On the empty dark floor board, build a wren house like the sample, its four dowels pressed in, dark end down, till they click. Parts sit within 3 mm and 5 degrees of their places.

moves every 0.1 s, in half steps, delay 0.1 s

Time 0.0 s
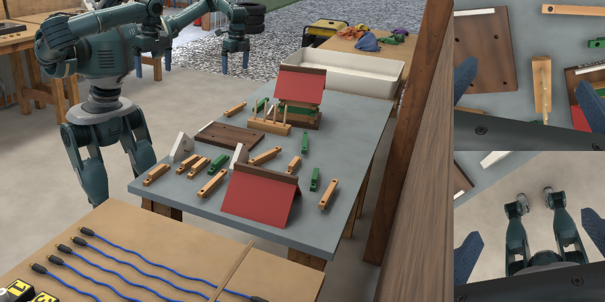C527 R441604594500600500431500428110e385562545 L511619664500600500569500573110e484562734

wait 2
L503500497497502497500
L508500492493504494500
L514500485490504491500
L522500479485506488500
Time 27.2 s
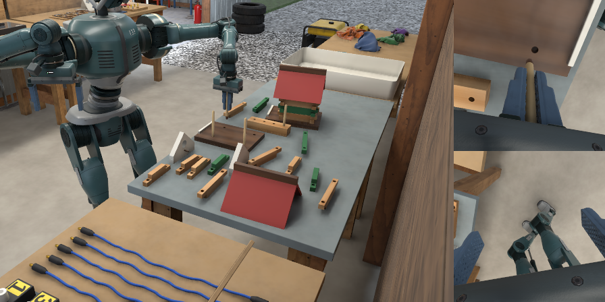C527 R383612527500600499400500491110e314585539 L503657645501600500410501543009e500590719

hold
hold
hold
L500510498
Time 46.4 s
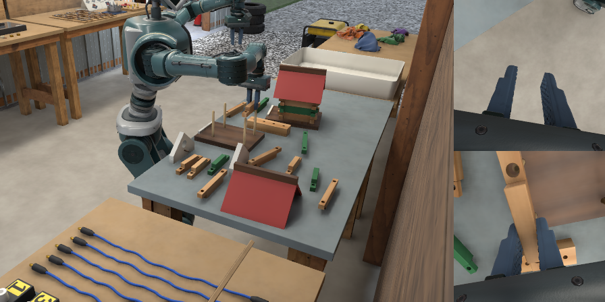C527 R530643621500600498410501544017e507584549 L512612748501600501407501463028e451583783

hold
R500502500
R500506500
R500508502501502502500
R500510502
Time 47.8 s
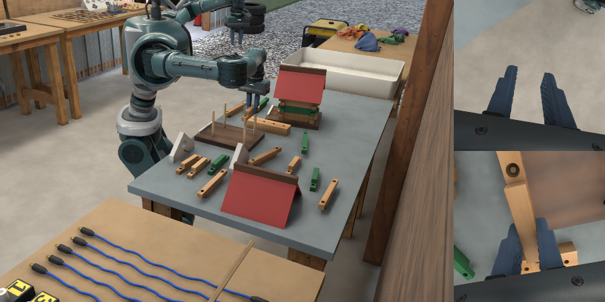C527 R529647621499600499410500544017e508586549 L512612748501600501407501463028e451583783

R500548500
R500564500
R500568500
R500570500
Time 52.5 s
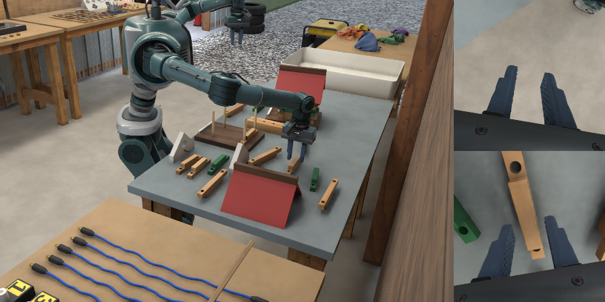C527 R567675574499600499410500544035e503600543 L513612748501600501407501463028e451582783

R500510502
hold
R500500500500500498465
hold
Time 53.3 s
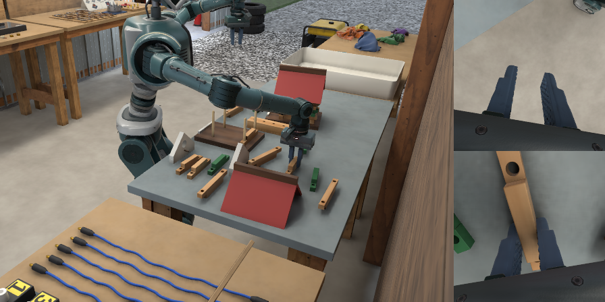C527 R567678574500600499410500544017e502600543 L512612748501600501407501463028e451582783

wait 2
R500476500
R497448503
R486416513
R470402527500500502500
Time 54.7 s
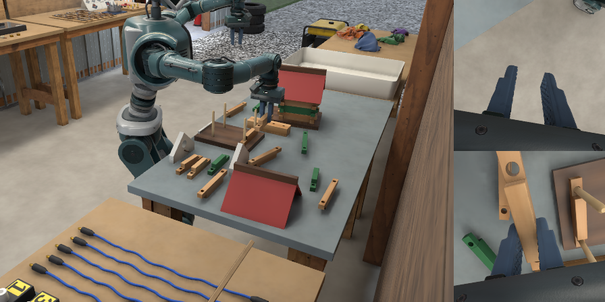C527 R536644603501600498410501544017e499585539 L512612748501600501407501463028e451582783

R406464583
R406466583e535468548
R406464583e539462564
R409470582500502502500e542464571
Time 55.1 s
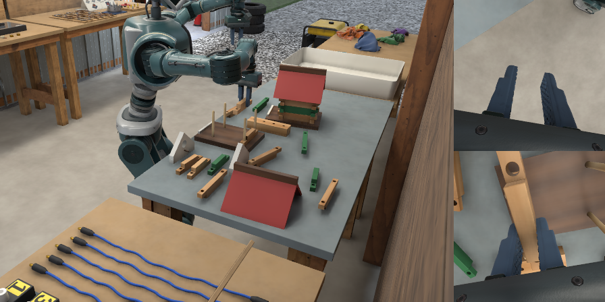C527 R517637621501600498410502544017e506579549 L512612748501600501407501463028e451582783

R417496576e542478577
R428526564
R455544538501500502500
R480548513
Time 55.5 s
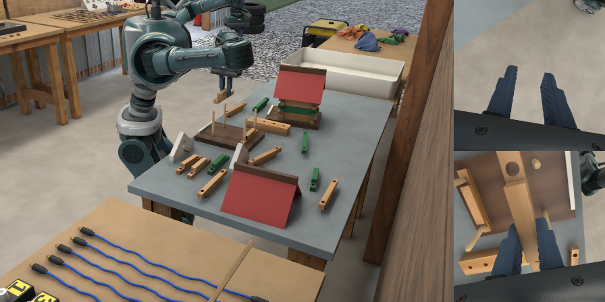C527 R500637636500600498410501544017e514577563 L512612748501600501407501463028e451582783

R497532503
hold
hold
R500500500
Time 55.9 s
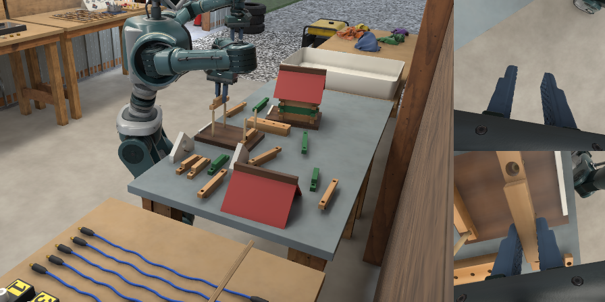C527 R499643636500600498410501544017e514579564 L512612748501600501407501463028e451582783

hold
R500504500
R500508502
R498510501
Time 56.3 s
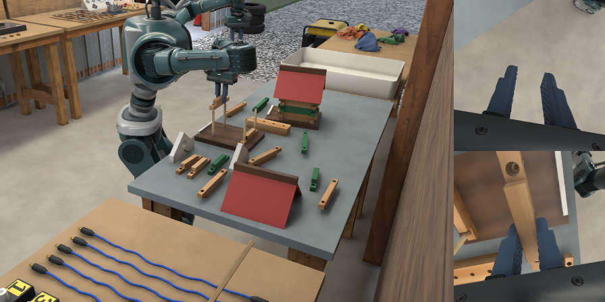C527 R499644636500600498410501544017e515580564 L512612748501600501407501463028e451582783

R498510500500500498500
R498510500
R500508500
R500508500
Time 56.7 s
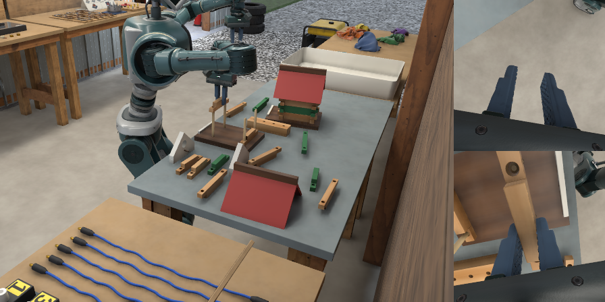C527 R499646637501600499410501544017e515581564 L512612748501600501407501463028e451582783

R500508500
R500506500
hold
hold
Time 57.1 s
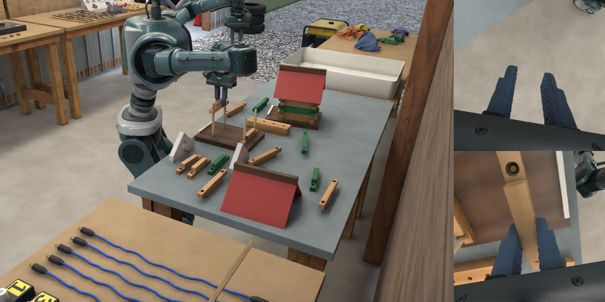C527 R499647637501600499410501544017e515582564 L512612748501600501407501463028e451582783

R500524500
R500548500
R500564500
R500568500e506534508
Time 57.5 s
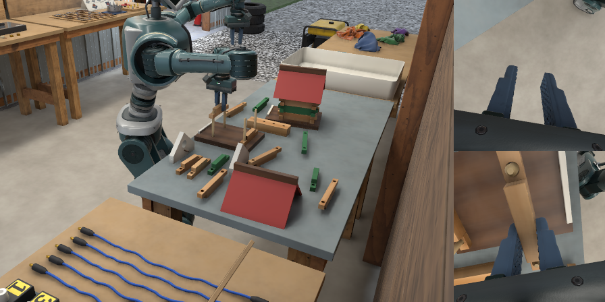C527 R499655636501600498410501544017e516587565 L512612748501600501407501463028e451582783

R500568502
R500564502502498500500
R498552500
R498536500
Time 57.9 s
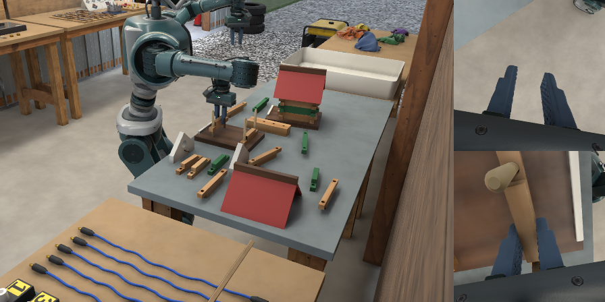C527 R499668637501600499410501544017e517592567 L513612748501600501407501463028e451582783

R498526501
R498520501
R498512500
hold
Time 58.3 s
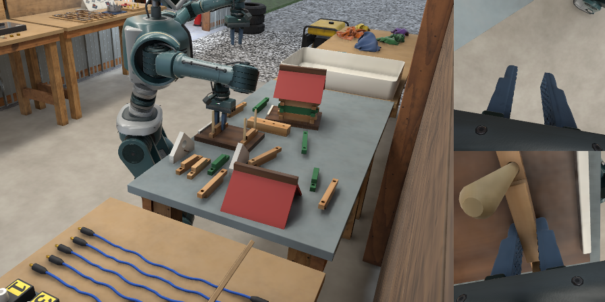C527 R499673637501600499410501544017e517597567 L512612748501600501407501463028e451582783

hold
R500500500500500500500
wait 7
R500500500500500500518
hold
hold
hold
hold
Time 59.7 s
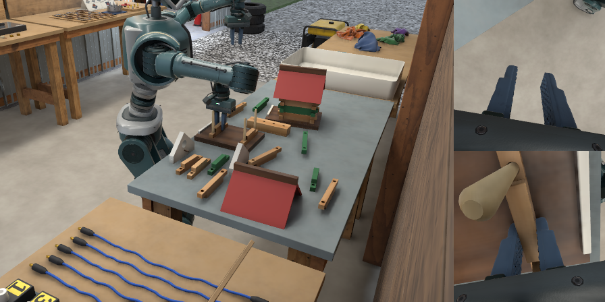C527 R499673637501600499410501544021e517597567 L512612748501600501407501463028e451582783

hold
hold
hold
R500494500
R500474500
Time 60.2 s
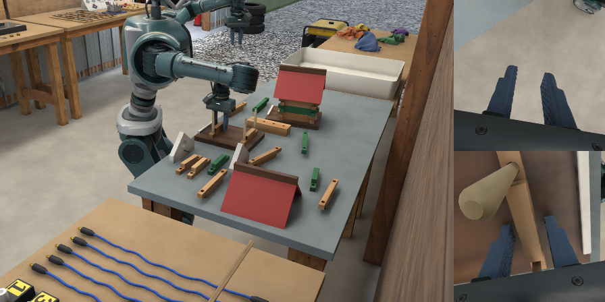C527 R499673637501600499410501544035e517597567 L512612748501600501407501463028e451582783

R502446500
R502412500500498500500
R501390502500494500500
R503382513500476500500
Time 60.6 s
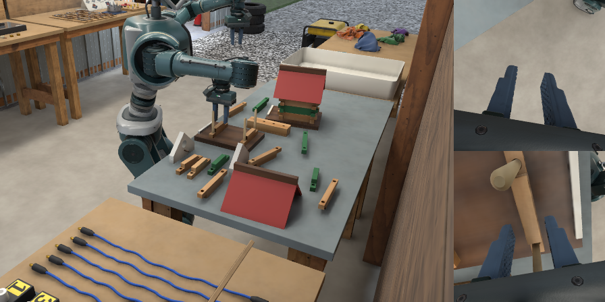C527 R500659637501600500410501543035e516587565 L513612748501600501407501463028e451582783

R507392529500454500500
R511432544498430501500e510464542
R514476557498412501500e517486556
R515508562500402500500
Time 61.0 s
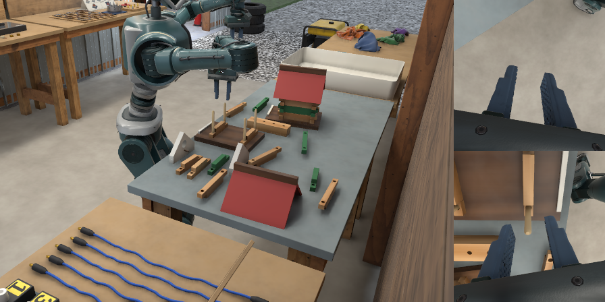C527 R501640644501600499400501506035e517579572 L512612748501600501407501463028e451582783

R515522562500402500500
R515526562500402500500
R515524562502402500500
R515524562502402500500
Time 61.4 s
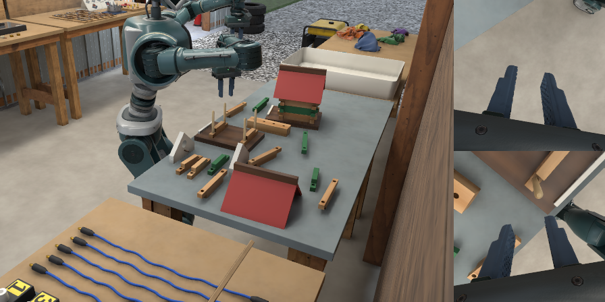C527 R504644657501600499421500439035e521584585 L512612748501600501407501463028e451582783

R515524562500402500500e505516559
R515524562500402500500e502512556
R515524562502400500500
R515524562502400499500
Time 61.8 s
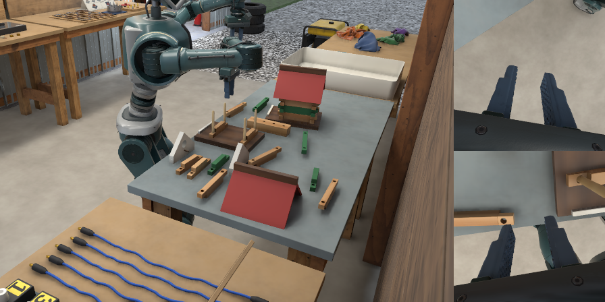C527 R507650670500600499480499402035e521588598 L512612748501600501407501463028e451583783

R515522562502402499500
R513524561500402498500
R513526561500402500500
R514532557500406500500
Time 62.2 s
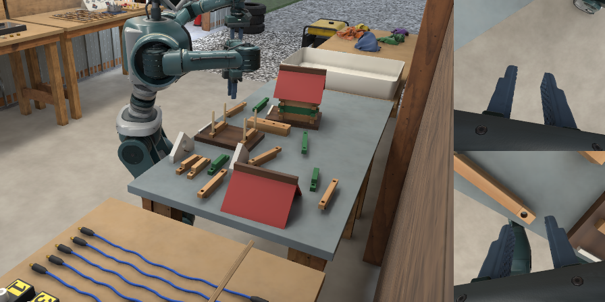C527 R510655683501600500549499413035e520592610 L512612748501600501407501463028e451583783

R512540551500418498500
R507548531502450499500
R503548511502480500500
R502530500
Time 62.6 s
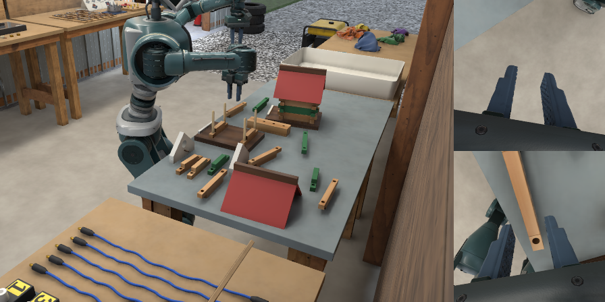C527 R512664691500600500584500445035e518598617 L512612748501600501407501463028e451583783

hold
hold
R500504500
R500522502500502498500
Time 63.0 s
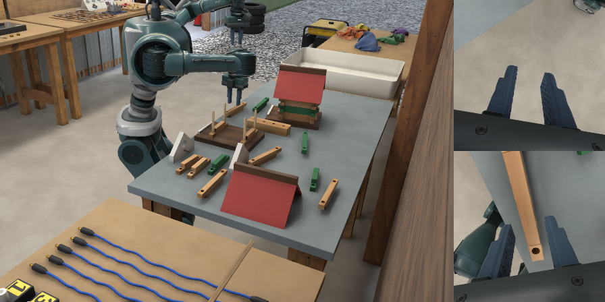C527 R512666691500600500584500446035e518598617 L512612748501600501407501463028e451583783

R499544504
R499554504498502500500
R500550502
R500530500
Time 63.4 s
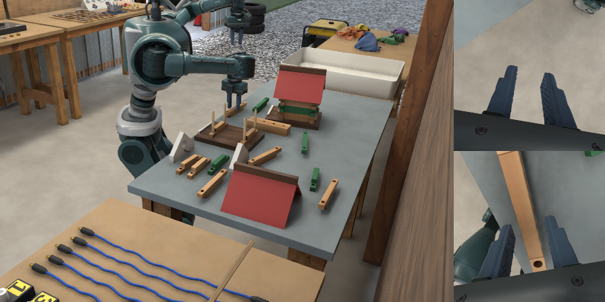C527 R512674692501600500584499445035e517602618 L512612748501600501407501463028e451583783

R500510500
hold
R500500500500500500465
hold
